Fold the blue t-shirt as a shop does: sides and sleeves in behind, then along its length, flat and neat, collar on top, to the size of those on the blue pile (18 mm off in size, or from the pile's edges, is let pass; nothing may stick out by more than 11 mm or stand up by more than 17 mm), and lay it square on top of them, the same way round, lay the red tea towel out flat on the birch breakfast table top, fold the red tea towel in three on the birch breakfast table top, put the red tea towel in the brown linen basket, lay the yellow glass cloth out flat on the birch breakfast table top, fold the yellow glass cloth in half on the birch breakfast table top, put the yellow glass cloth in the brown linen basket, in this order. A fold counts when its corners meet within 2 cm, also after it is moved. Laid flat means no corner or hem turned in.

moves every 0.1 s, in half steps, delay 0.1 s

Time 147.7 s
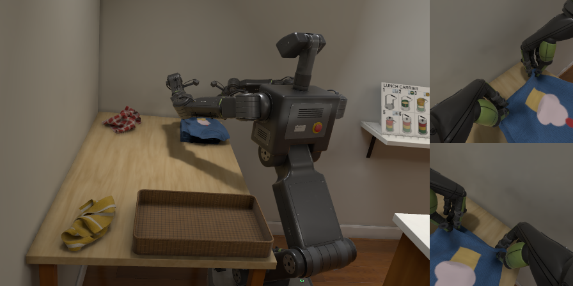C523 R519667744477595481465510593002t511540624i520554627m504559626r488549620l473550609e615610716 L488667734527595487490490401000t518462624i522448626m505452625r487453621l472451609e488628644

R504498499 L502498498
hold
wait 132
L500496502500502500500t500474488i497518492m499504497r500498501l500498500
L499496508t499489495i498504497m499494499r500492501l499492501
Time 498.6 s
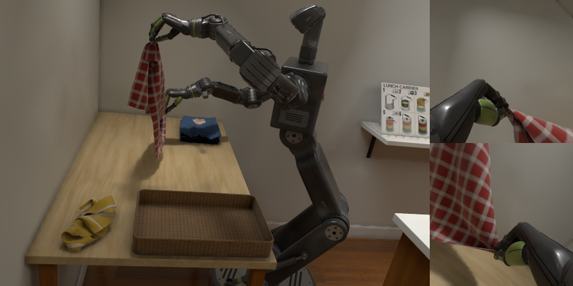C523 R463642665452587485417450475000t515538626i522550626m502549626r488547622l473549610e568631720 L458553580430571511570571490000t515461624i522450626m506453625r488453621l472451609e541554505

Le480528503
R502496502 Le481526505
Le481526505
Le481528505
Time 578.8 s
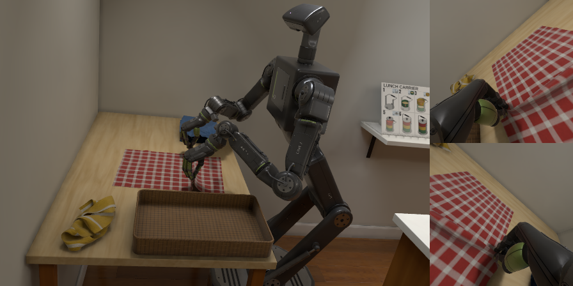C523 R494671640497600500401497488000t516534624i521546624m503544624r487547622l472549609e555646709 L503672573497600500599503512000t512462624i522451625m503450626r488453622l472451609e583650528

R482472499 L479472497
R476466500 L475466498
R471462498500502500500 L471462498
R467462497 L467462497500502502500
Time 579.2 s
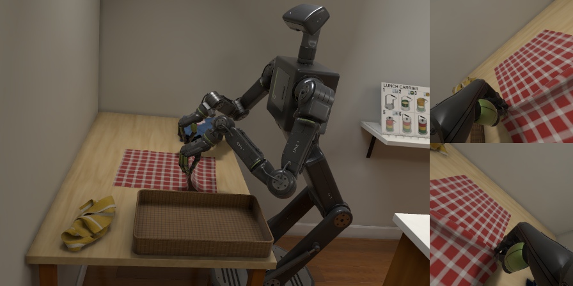C523 R490665640497600500401497487000t516534624i521546624m503544624r487547622l472549609e551644707 L499667572498600500599503512000t512462624i522451625m503450626r488453622l472451609e578649529

R467464497500502502500 L465464495
R465466497 L461466496
R463470497 L461468498
R461472498500500502500 L459472496500500502500
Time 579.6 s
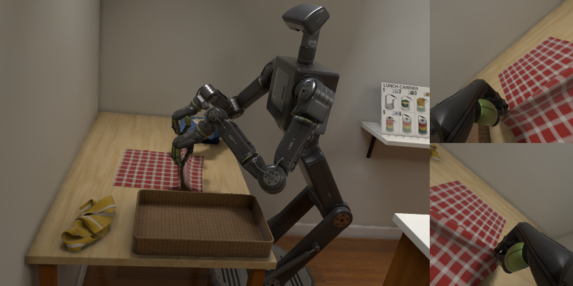C523 R484659639497600500401497489000t516534624i521546624m503544624r487547622l472549609e544642704 L492660572497600500599503511000t512462624i522451625m503450626r488453622l472451609e569646530

R461474498500502502500 L457474496501502504500
R459476498498502502500 L457476496
R457480498 L457480496
R457486498500502502500 L455486497498502502500
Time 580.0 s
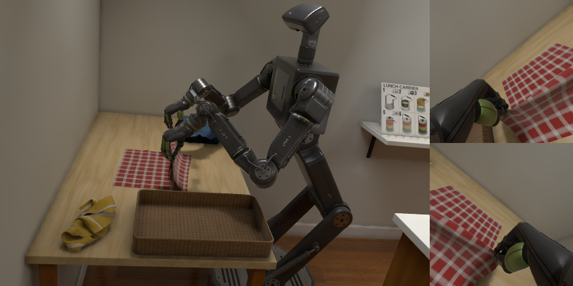C523 R474653639496600499401496490000t516534624i521546624m503544624r487547622l472549609e538639700 L481654571496600500599504510000t512462624i522451625m503450626r488453622l472451609e561643532

R457494498 L453492497
R455500497e480484489 L453500497
R455504497 L451504495
R457506498500502502500 L453506495500502502500
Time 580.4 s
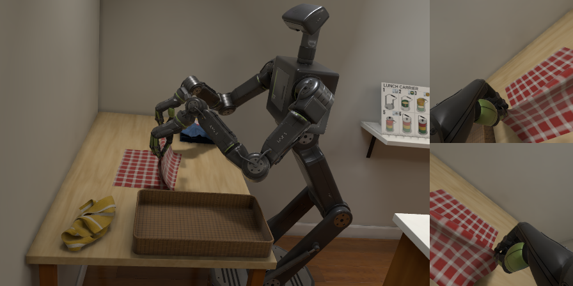C523 R464652638496600500401496491000t516534624i521546624m503544624r487547622l472549609e533636697 L470653570495600499599505509000t512462624i522451625m503450626r488453622l472451609e555639535

R457510498 L455510495
R457514496 L455512497
R457516496 L457516496
R461522498 L459520496500500500500
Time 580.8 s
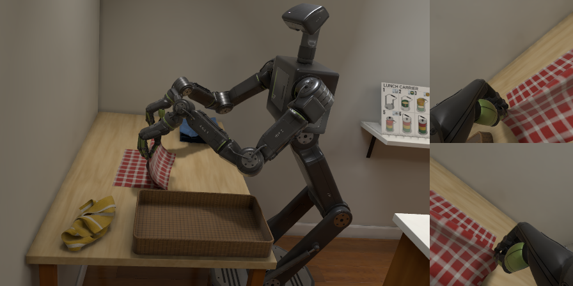C523 R454654637495600500400495491000t516534624i521546624m503544624r487547622l472549609e530634693 L460655570495600499600505508000t512462624i522451625m503450626r488453622l472451609e550636538

R465526497 L463526495
R467530499500502502500 L465530495
R467532499 L467532497500502502500
R469534498 L469532496
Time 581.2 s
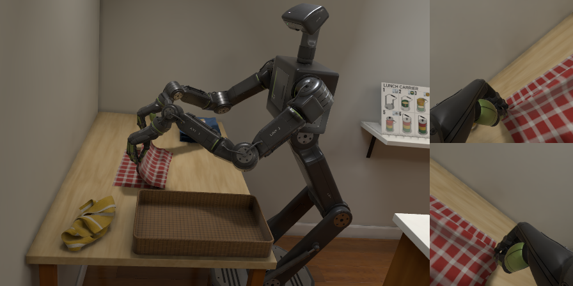C523 R445660637495600500400495492000t516534624i521546624m503544624r487547622l472549609e528633689 L451661569495600499600505508000t512462624i522451625m503450626r488453622l472451609e546634542

R473532498 L471532496
R478528499 L475528498
R482522501 L481522497
R490514499 L490516497
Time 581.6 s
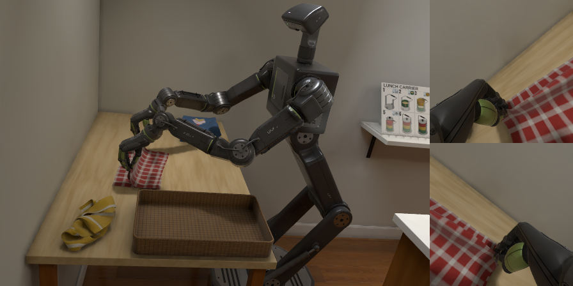C523 R439667636495600500400495492000t516534624i521546624m503544624r487547622l472549609e527632685 L445668568495600500600505508000t512462624i522451625m503450626r488453622l472451609e543632545

R496510499 L496510499
R498504500 L498504498
hold
hold
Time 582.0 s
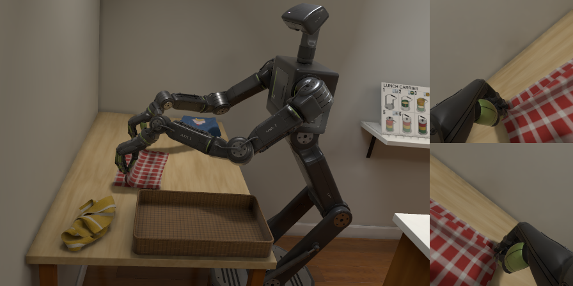C523 R437670636495600500400495492000t516534624i521546624m503544624r487547622l472549609e526632683 L442672568495600500600505508000t512462624i522451625m503450626r488453622l472451609e542632547

hold
L504496499
R502500502 L502498500
R500502500 L500502500
R496508501 L498508500
R492512501 L496512499
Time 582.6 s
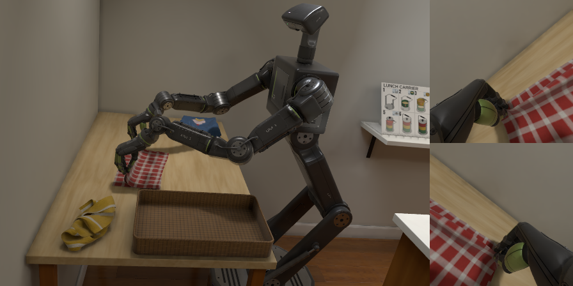C523 R436671636495600500400495492000t516534624i521546624m503544624r487547622l472549609e526632683 L441672568495600500600505508000t512462624i522451625m503450626r488453622l472451609e542632547

R490514501 L494514499
R490514501 L494512501
R492510501 L496510501
R496506501 L498506498
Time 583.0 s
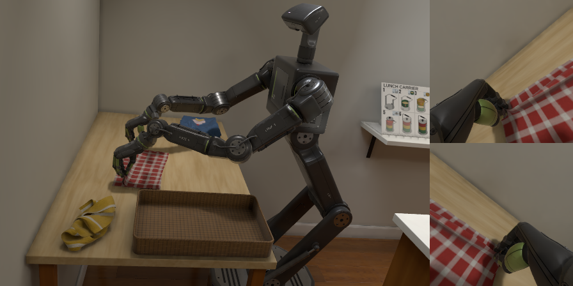C523 R434675636495600500400495492000t516534624i521546624m503544624r487547622l472549609e525631681 L440676568495600500600505508000t512462624i522451625m503450626r488453622l472451609e541631548

R498502500 L500502498
hold
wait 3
Rt502526489i498486493m502496497r500501500l500501500 Lt506469486i497517492m501509495r500499500l500499500
Rt501514495i499499499m500506500r499508501l497509501 Lt505484493i499504498m501498498r499490501l497491501
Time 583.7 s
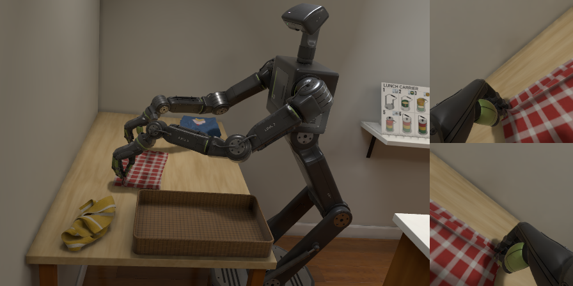C523 R433676636495600500400495492000t516534624i521546624m503544624r487547622l472549609e525631680 L439676568495600500600505508000t512462624i522451625m503450626r488453622l472451609e540631549

Rt499494500i500520503m499523503r499520502l498522501 Lt503508500i500483502m501484500r499479501l498478501
Rt499481501i500528501m500529502r500526501l500525501 Lt502522500i500475500m501472501r500473500l501472500
Rt499477502i500526500m501525501r500519500l502521499 Lt502526501i499476500m501477500r501481500
Rt499485501m501512499r501508498 Lt500518500i499485498m500487499r501492499
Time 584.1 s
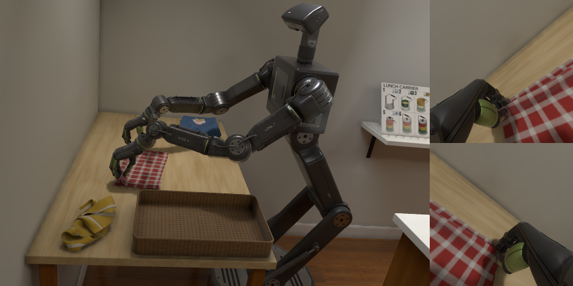C523 R433676636495600500400495492006t516535623i521556626m503557626r486559623l470562611e525631680 L439676568495600499600505508004t514462623i522444626m504441625r487440623l469437611e540631549

Rt500495500m500506499r501507499l501506499 Lt500506500i499493499r500494499l501496499
Lr500496499
hold
hold
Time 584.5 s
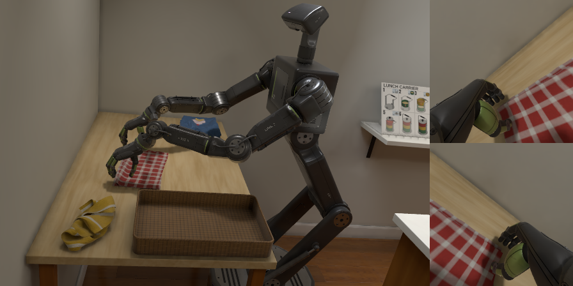C523 R433676636495600500400495492046t515516624i521577626m504576625r487575622l472579609e525631680 L439676568495600500600505508046t515484624i521424625m504423625r487425622l473421609e540631549

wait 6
L500498500
hold
hold
hold
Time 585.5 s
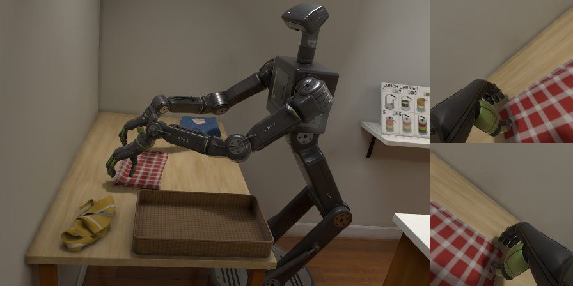C523 R433676636495600500400495492047t515516624i521578626m504577625r488578622l472580609e525631680 L439677568495600500600505508046t515484625i521423625m504423625r488422622l473421609e540630549

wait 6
R504500497500500498500
R505502495499500494500
R507504493499500492500
R507504493501500492500
R507504495501500492500
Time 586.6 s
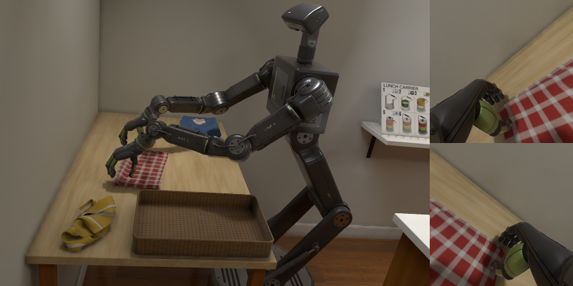C523 R433676635497600500400497492047t515516624i521578626m504577625r488578622l472580609e524630679 L439677568495600500600505508046t515484625i521423625m504423625r488422622l473421609e540630549

R505504495501500492500
R504502497501500494500
R504500497
R504500499500500498500
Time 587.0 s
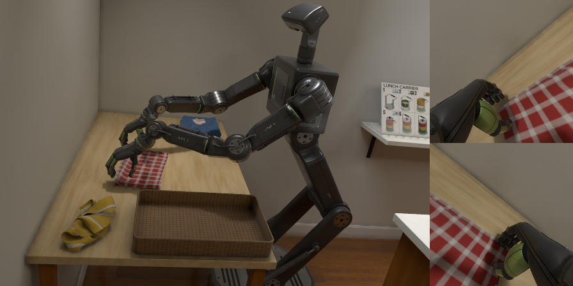C523 R435678634504600500400504492047t515516624i521578626m504577625r488578622l472580609e523629676 L439677568495600500600505508046t515484625i521423625m504423625r488422622l473421609e540630549

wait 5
R502496502
hold
hold
hold
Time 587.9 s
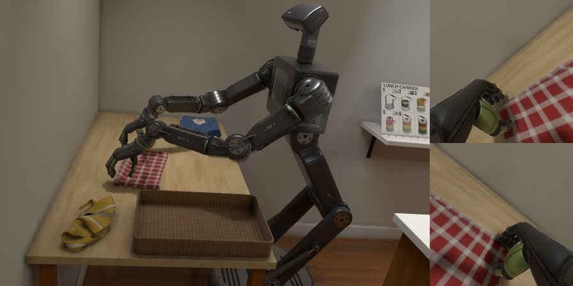C523 R435678634505600500400505492047t515516624i521578626m504577625r488578622l472580609e523629676 L439677568495600500600505508046t515484625i521423625m504423625r488422622l473421609e540630549

R504506501
R504514501
R504516499
R504512499
R504506499
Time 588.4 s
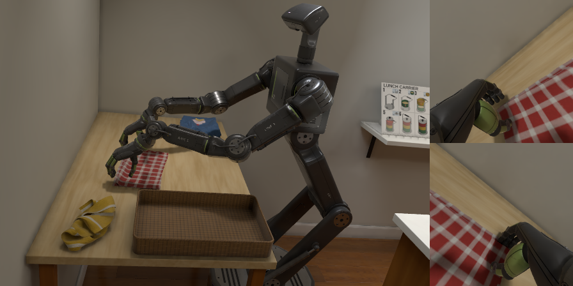C523 R435681634505600500400505492047t515516624i521578626m504577625r488578622l472580609e523629676 L439677568495600500600505508046t515484625i521423625m504423625r488422622l473421609e540630549

hold
hold
R502502500t500506500i500495500m500495500r500495500l501496500
R500500500
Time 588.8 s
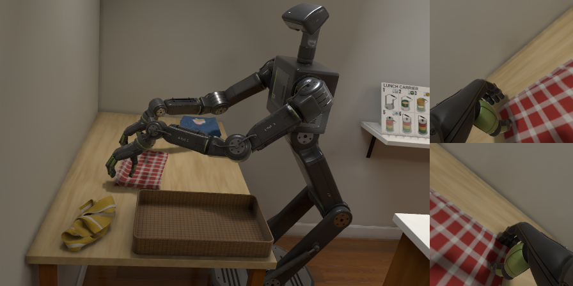C523 R435681634504600500400504492046t515516624i521577626m504577625r488578622l472580609e524629676 L439677568495600500600506508046t515484625i521423625m504423625r488422622l473421609e540630549

R498500500i500495500m500495500r500494500
R496500501t500504500i500495500m500496500r500496500l500496500
R498500500t500507499i500496499m500498500r500495500l500494500
R498500500t500502500i500498500m500498500r500498500l500497500
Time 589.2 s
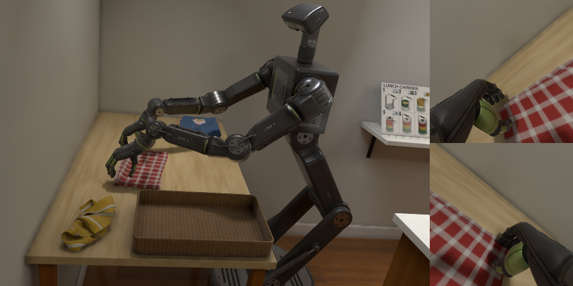C523 R434681634505600500400505492034t515523624i521571625m504571625r488571622l473574610e523628675 L439677568495600500600506508046t515484625i521423625m504423625r488422622l473421609e540630549

Rt500507498i500495499m500498499r500495500l500494500
R500498500t501512497i500492499m500496499r500496500l500495500
Rt500498500i500501500m500500501r500501500l500501500
Rt500494502i500503501m500501501
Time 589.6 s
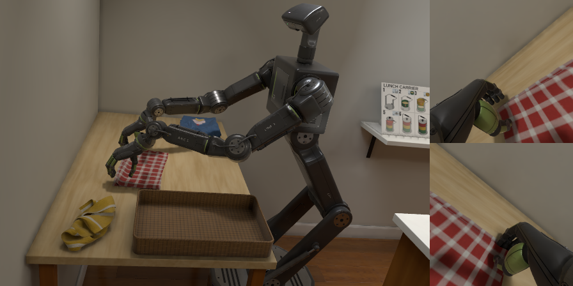C523 R433682634505600500400505492019t516532622i521565624m504568624r488566622l473568610e522628674 L439677568495600500600505508046t515484625i521423625m504423625r488422622l473421609e540630549

Ri500506501
Ri501504501
Ri501504501m500502500
hold
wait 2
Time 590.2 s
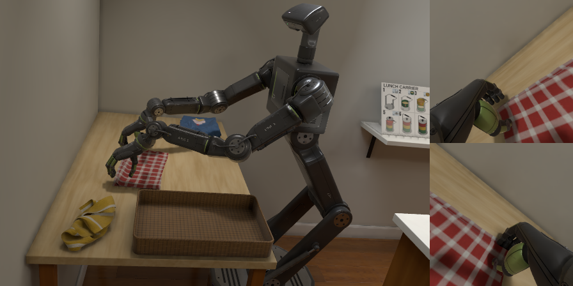C523 R433681634505600500400505492031t515524625i521570626m504570625r488569622l473572610e522628674 L439677568495600500600505508046t515484625i521423625m504423625r488422622l473421609e540630549

R504500501t500493500i500511500m500507500r500508500l500508500
R506500501i500512500
R508500501i500512500
R510500503i500508500
R510500503
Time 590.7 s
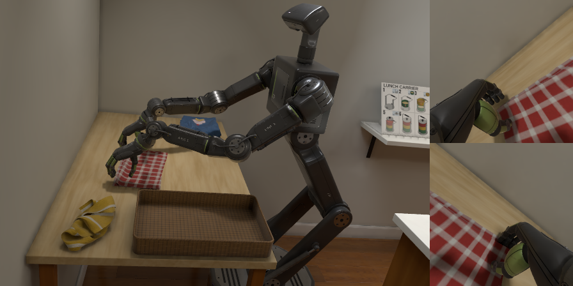C523 R434681634505600500400505492045t515518625i521579625m504577625r488577622l473579610e523628674 L439677568495600500600506508046t515484625i521423625m504423625r488422622l473421609e540630549

R508500501
R506500501i499501500
R506500501i499499500
Ri499498500
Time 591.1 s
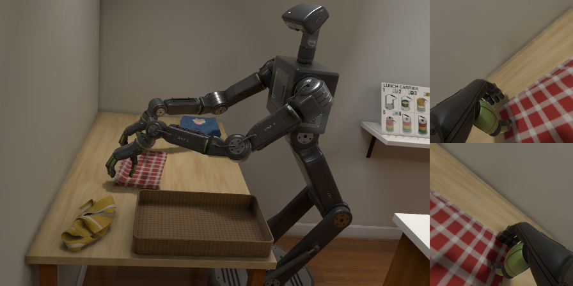C523 R435681634505600500400505492048t515517625i521583625m504577625r488577622l473580610e523629675 L439677568495600500600505508046t515484625i521423625m504423625r488422622l473421609e540630549

Ri500497500
Ri500496500
Ri500495500
Ri500495500
hold
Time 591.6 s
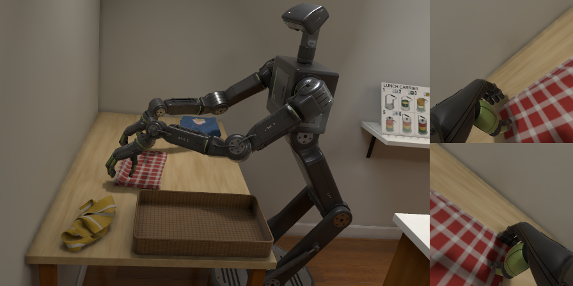C523 R435681634505600500400505492047t515517625i521580625m504577625r488577622l473580610e524629676 L439677568495600500600505508046t515484625i521423625m504423625r488422622l473421609e540630549

R504502501501500504500i501497500
R504504501501500508500
R504504501499500508500
R504504501499500506500
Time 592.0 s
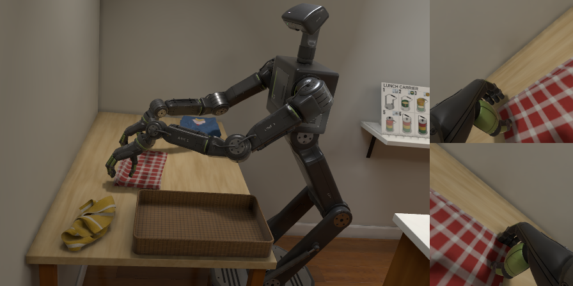C523 R435681634501600500400501492046t515517625i521577625m504577625r488577622l473580610e525631677 L439677568495600500600505508046t515484625i521423625m504423625r488422622l473421609e540630549

hold
Ri500501500
hold
hold
R502506500t500505500i500495500m500495500r500494500l500497500
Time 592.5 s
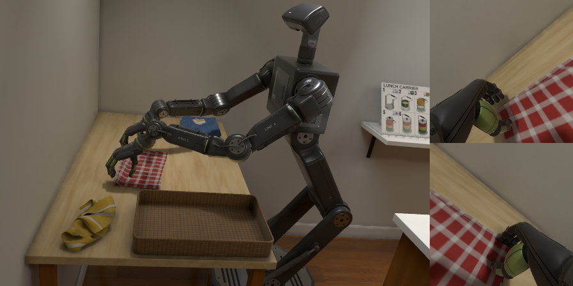C523 R435681634499600500400499492046t515516625i521577625m504577625r488577622l473580610e525632677 L439677568494600500600506508046t515484625i521423625m504423625r488422622l473421609e540630549

R500506500
R498506500l500497500
R494506501t500506500i500496500m500496500r500497500l500497500 L500498500
R494506501l500496500
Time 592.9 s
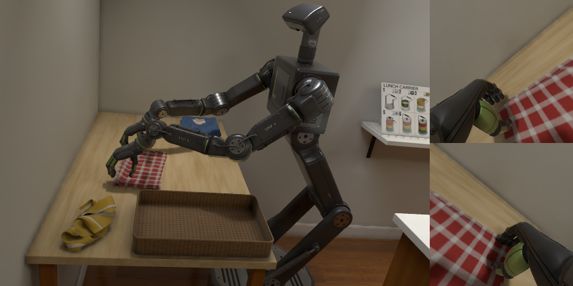C523 R435681634499600500400499492041t515517625i521572625m504573625r488572622l473577610e525631677 L439676568494600500600506508046t515484625i521423625m504423625r488422622l473421609e540630549

R496506501t501508499i499497500m500499500r500495500l500492500
R498506502t502521496i499490498m500496499r500494500l500492500
Rt503532491i499485496m500493498
Rm500492498r500496500l500496500
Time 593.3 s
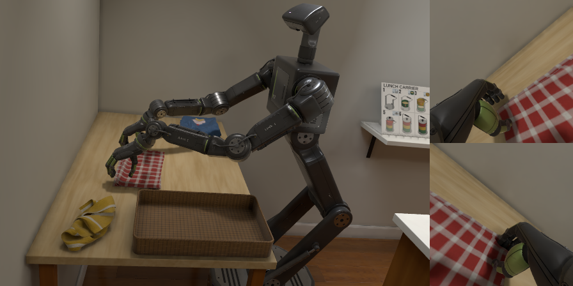C523 R433681634499600500400499492032t515522624i521567625m504570625r488567622l472569610e524630676 L439676568494600500600506508046t515484625i521423625m504423625r488422622l473421609e540630549

Rt501512496i500493498r500496500l500496500
Rt500497502i500499501m500497501r500495500l500495500
Rt499493503i500500501m500499501l500496500
Rt499492503r500496500l500496500
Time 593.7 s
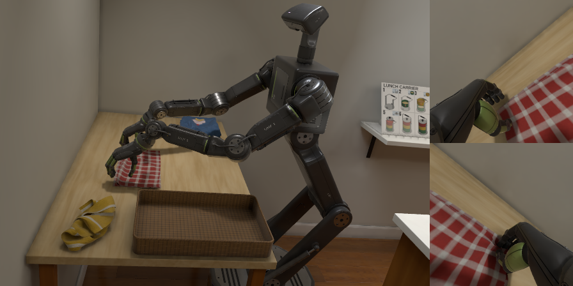C523 R433682634499600500400499492003t516542619i521558623m504563623r488562622l472564610e524630676 L439677568495600500600505508046t515484625i521423625m504423625r488422622l473421609e540630549

Rt499493503i500501501m500499501r500496500l500496500
Rt499494503m500500501
Rt499493502i500502501
Ri500501501m500500501r500499499l500499500
Rt500494502r500499500l500499500
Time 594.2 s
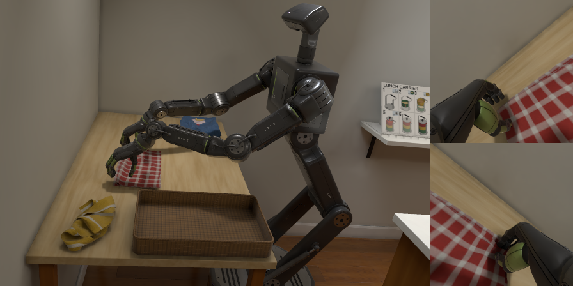C523 R433682634498600500400498492008t516537622i520559625m504561625r488557622l472559610e524630676 L439677568495600500600505508046t515484625i521423625m504423625r488422622l473421609e540630549

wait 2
Ri501500500r500498500l500499500
R502498500m500499500
R502488500
R502482500i500499500l501499500
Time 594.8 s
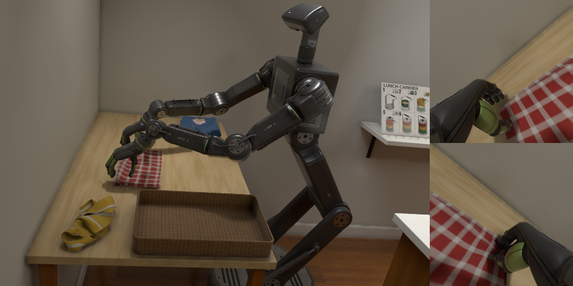C523 R433682634499600500400499492010t516535623i521559625m504561625r488555622l472557610e524630676 L439676568495600500600506508046t515484625i521423625m504423625r488422622l473421609e540630549

hold
hold
hold
Rr500499500l500499500
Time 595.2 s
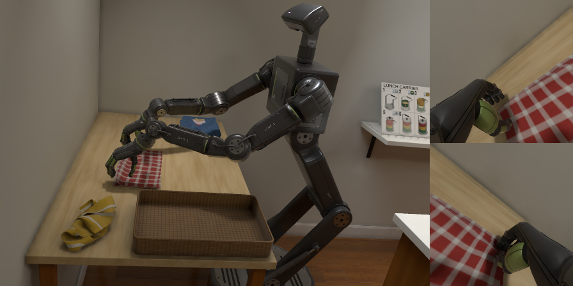C523 R433680634499600500400499492013t516532624i521558625m504560625r488554622l473556610e524630676 L439676568495600500600505508046t515484625i521423625m504423625r488422622l473421609e540630549

R502494500t500498500i500502500m500501500r500502500l499502500 L502496502t500503500i500497500m500497500r500497500l500497500
R500490500t499492501i500510501m500509501r499512501l498512501 L502492502
R500484500t499485501i500518501m500516501r499523500l499518501 L502488502l500497500
R502478502t500484500i500518500m500513500r500519500l501519500 L504482499
R502472502i500513499m500513499l501513499 L506478499
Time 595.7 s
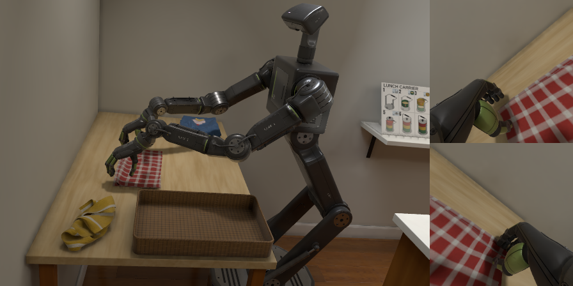C523 R432678634499600500400499492027t515525625i521567626m504568626r487565623l471566611e524630676 L439676568495600500600505508051t515486625i521420625m504420625r488420622l472418609e540630549

R504468501r501508499l501510499e491490509 L508474501
R508466501 L512474502
R514468502t500499500l500504499 L520476501e506502485
R521472503500500502500 L525480502e510504482
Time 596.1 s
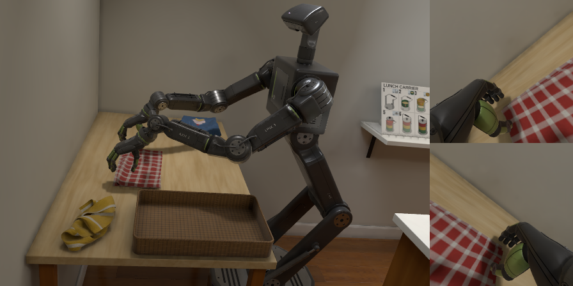C523 R433671634499600500400499492051t515514624i521580625m504580625r488580621l472582610e523629679 L440670568494600500600506508052t515487625i521420625m504420625r488419622l472417609e541631548

R525476504 L529482504500498500500
R529480506500498502500 L531484506
R529482506 L531486504500498500500
R531486508498498502500 L531490504
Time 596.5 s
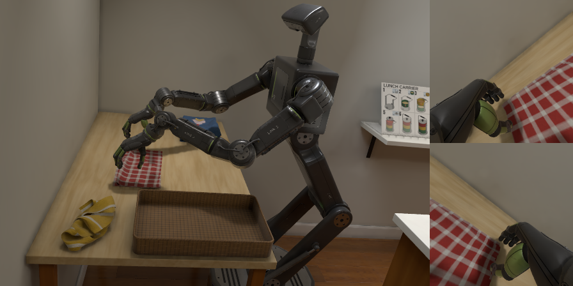C523 R439667635497600500400497492052t515513624i521580625m504581625r488581621l472583609e525630683 L446667569494600499599506509052t515487625i521420625m504420625r488419622l472417609e544633544

R531486508498498502500 L533492505500498502500
R533490507500498502500 L535492505
R533490505500498502500 L535494503500498500500
R533492507500498502500 L533494503500498500500
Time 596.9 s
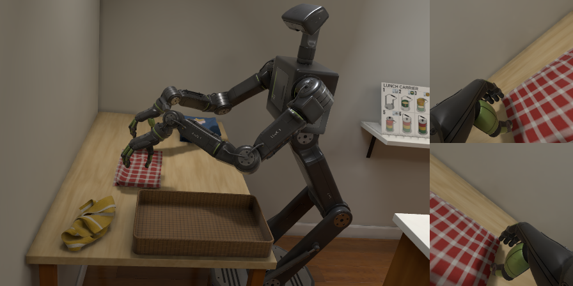C523 R445665636495600500401495490052t515513624i521580625m504581625r488581621l472583609e528633689 L453666570493600499599507510052t515487625i521420625m504420625r488419622l472417609e548637541

R531494508500498502500 L533496503500498500500
R529496506500498502500 L529496504500498500500
R525496504 L525498502
R521498503498498500500 L519498503
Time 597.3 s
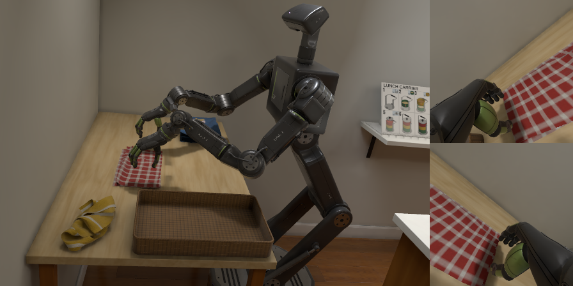C523 R451664638493600500401493489052t515513624i521580625m504581625r488581621l472583609e532636693 L459665570493600499599507511052t515487625i521420625m504420625r488419622l472417609e553640539

R514498502 L514498502500498500500
R508498503 L508498501
R504498501 L504498499
hold
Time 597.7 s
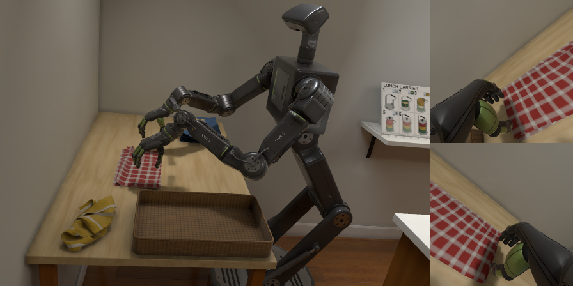C523 R454664638493600499401493488052t515513624i521580625m504581625r488581621l472583609e534637695 L462665571493600499599507512052t515487625i521420625m504420625r488419622l472417609e554641539

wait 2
R502500500 L500500500
R500504500502500498500 L498502498500500498500
R498510500501500494500 L494506499501500494500
R494514499501500492500 L490510497501500492500
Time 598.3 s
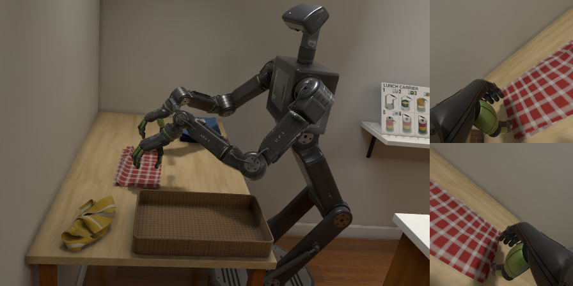C523 R453665638495600499401495488052t515513624i521580625m504581625r488581621l472583609e534637695 L461666570494600499599506512052t515487625i521420625m504420625r488419622l472417609e554641539

R490518499501500492500 L485516496501500492500
R490522499501500490500 L483518494503500490500
R488522498501500490500 L481518493503500490500
R484522498503500492500 L479520493501500492500
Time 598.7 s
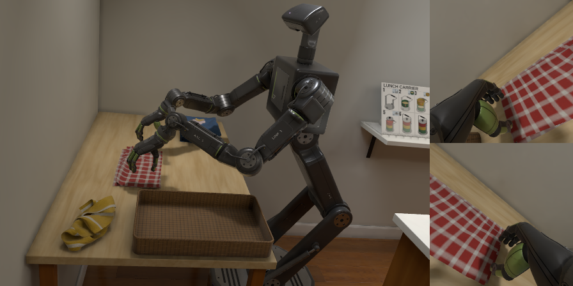C523 R451670638502600500401502488052t515513624i521580625m504581625r488581621l472583609e532636692 L458670569502600500599498512052t515487625i521420625m504420625r488419622l472417609e550638541

R482522499501500494500 L479520495499500494500
R480520499501500496500 L477520495499500496500
R477516497 L477518495
R477514495 L477516497502500500500
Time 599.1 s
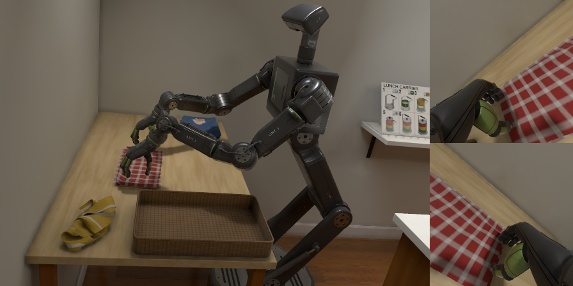C523 R447675638507600501401507488052t515513624i521580625m504581625r488581621l472583609e529634688 L452675568507600500599493512052t515487625i521420625m504420625r488419622l472417609e546635544

R475512498 L477514497
R473512498 L477514497500500500500
R473510496 L477512495
R475508496 L477510497
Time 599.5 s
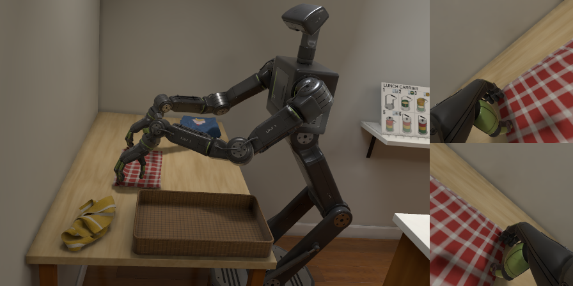C523 R441678637507600501401507488052t515513624i521580625m504580625r488581621l472583609e526632683 L447679568507600501599493512052t515487625i521420625m504420625r488419622l472417609e542632547

R479506497 L484508498
R484504498 L488506498
R488502498 L492504499
R492500501 L496500499
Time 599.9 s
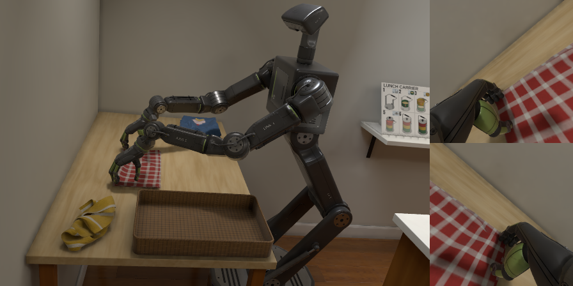C523 R436680636507600501401507488052t515513624i521580625m504580625r488581621l472583609e524629679 L443681567507600501599493512052t515487625i521420625m504420625r488419622l472417609e539629550

R498498500 L500500498
R502498500
hold
hold
R502500500
